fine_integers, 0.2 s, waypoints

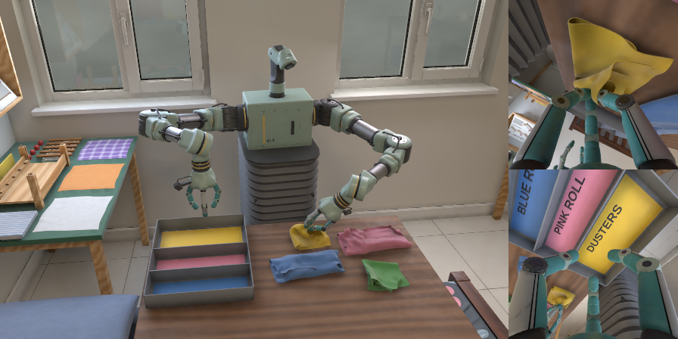R 495 -336 188, 0 0 -100, -100 1 0, 50, tips 0 -33 146, 29 16 147, -28 17 147. L 476 38 55, -25 -59 -77, 62 52 -60, 1, tips 0 7 148, 6 -6 148, -6 -8 149. Base. Camera 1727 -331 973, -88 12 -47, 14 99 -2
49474,-33645,18820,-22112,22294,11,4981,0,-3295,14631,2856,1648,14660,-2830,1659,14668,47573,3817,5508,-11142,-27234,10641,80,0,668,14792,598,-643,14750,-594,-771,14873,0,0,0

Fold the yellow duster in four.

49497,-33623,18822,-22157,22290,-37,4994,0,-3305,14629,2889,1673,14654,-2835,1674,14662,47205,4072,5908,-13889,-26959,10936,733,0,-944,13933,-1014,554,13611,1223,681,13552,2,8,5
